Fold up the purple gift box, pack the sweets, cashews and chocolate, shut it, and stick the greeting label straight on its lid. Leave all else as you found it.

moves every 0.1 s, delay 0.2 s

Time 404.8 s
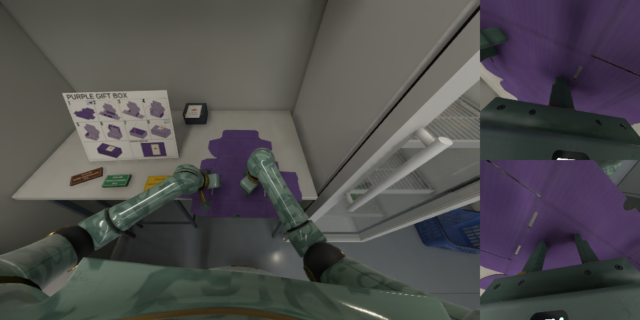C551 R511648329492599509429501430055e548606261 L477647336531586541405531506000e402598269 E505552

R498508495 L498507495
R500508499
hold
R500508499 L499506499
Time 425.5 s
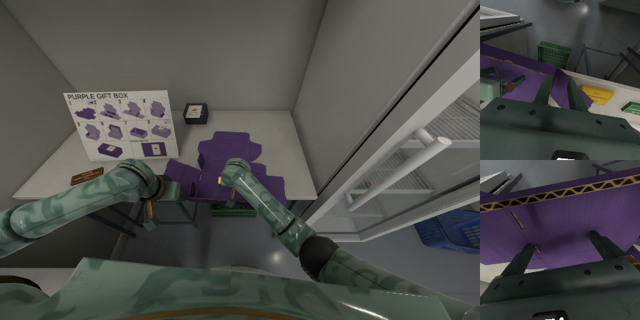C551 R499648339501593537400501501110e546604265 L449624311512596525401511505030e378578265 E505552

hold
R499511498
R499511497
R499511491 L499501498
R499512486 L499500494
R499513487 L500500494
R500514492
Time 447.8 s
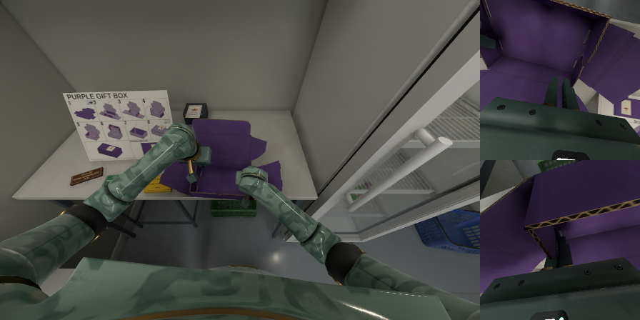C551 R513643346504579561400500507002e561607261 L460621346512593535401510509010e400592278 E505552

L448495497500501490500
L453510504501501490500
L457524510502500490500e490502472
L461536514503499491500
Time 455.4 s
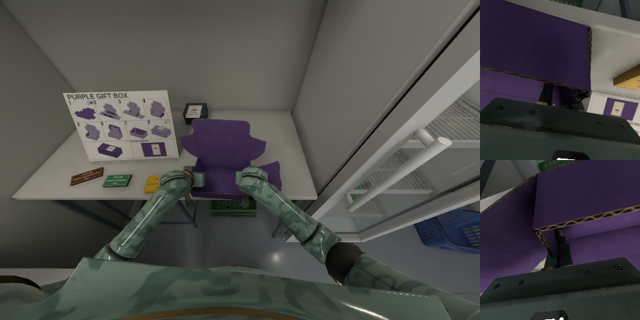C551 R512643346503580560400500506002e561607262 L457641347506574567400501508021e416610249 E505552

L498501500499500501490
L498501500500500501491
L499501500500499501491
L499501500500499501492
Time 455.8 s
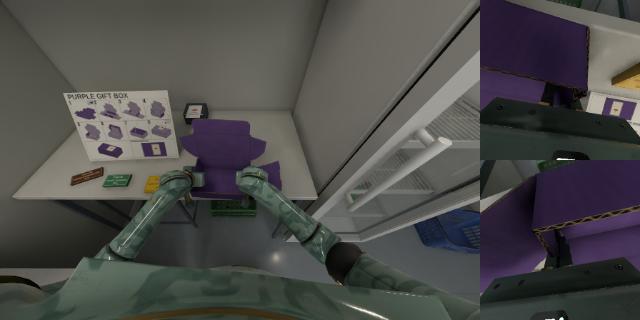C551 R512643346503580560400500506002e561607262 L456641347506574567400501508017e416610249 E505552

L500501500500500501492
L500501501500500501492
L500500501500500501493
L502500500500500500504
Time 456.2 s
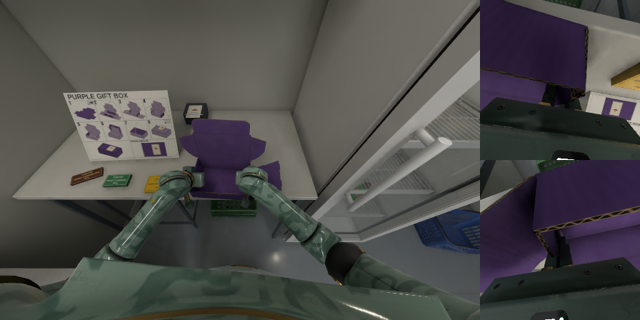C551 R513643346504580560400500506002e562607262 L456641347506574567400501508011e416610249 E505552

L503500500
L503501500500499500512
L505502500
L506502500
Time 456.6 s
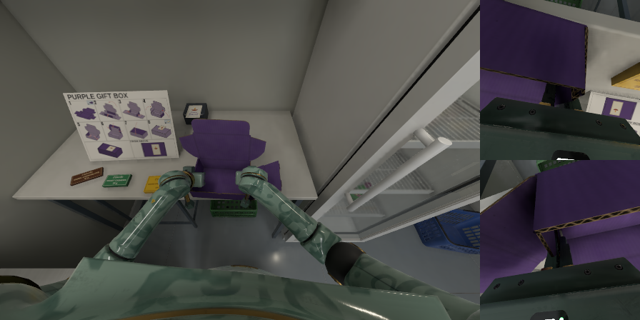C551 R513643346504580560400500506002e561607262 L456641347506574567400501508015e416610249 E505552

L504501500
L502500500500500500492
hold
L501499500500501500493
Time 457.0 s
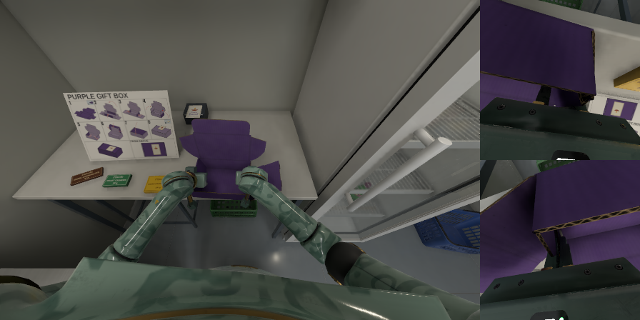C551 R513643346504580560400500507002e561607262 L458642347505574567400500507028e418610249 E505552

L500499500
L500498501500500500492
L499498501
L499498501500500499494
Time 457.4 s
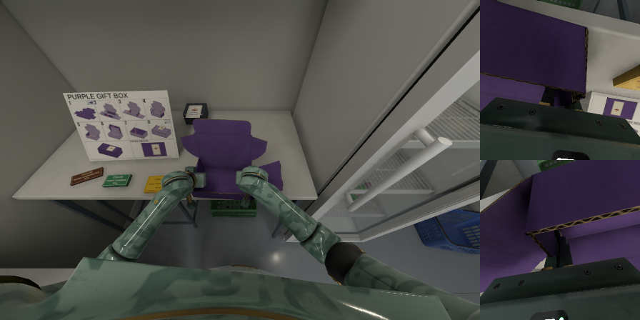C551 R513643346505580560400500508002e561607262 L457642347505574567400500507017e417610249 E505552

L498498501500500499494
L498498501500500500495
hold
hold
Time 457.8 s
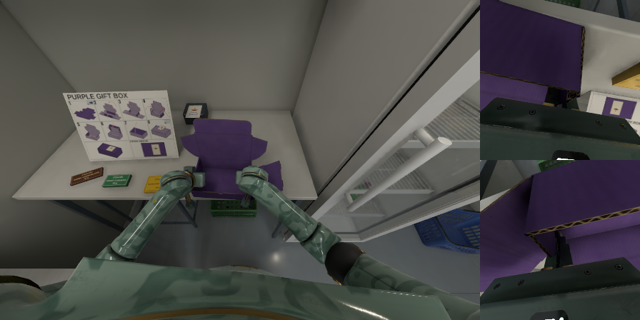C551 R513643346504580560400500507002e561607262 L456641347505574567400500507009e416610249 E505552

hold
R500501500500499500510
R500498500500499500512
R500495501
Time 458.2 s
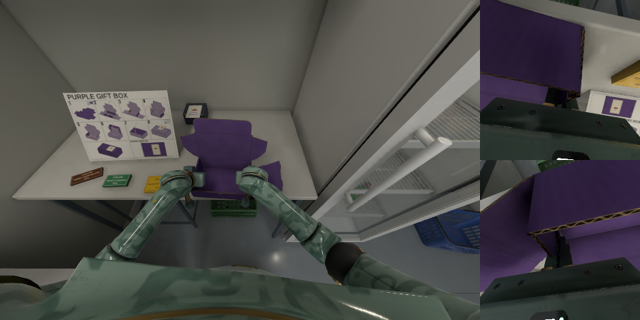C551 R513643346504580560400500507002e561607262 L456641347504574567400499507008e416610249 E505552

R501490500 L500500499500500499507
R501476495e498501500 L499506499500500499500
R501462488e495502496 L499511499
R504454484e491503493 L500512499
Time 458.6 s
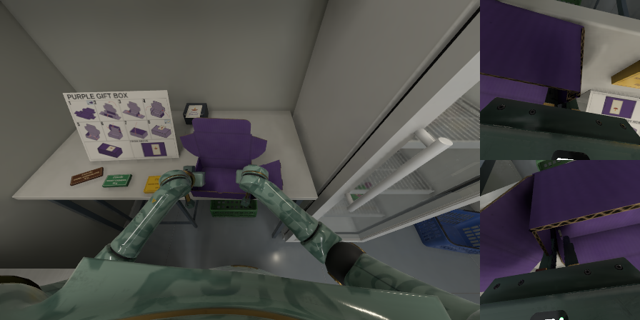C551 R513640346503580560400500506014e561607261 L456641347505574567400500507009e416610249 E505552

R509454483499501501500e490504491 L500516498
R522463486495500508500 L500519498
R535474488492499515495 L500521498
R543487491491499518500 L500521498
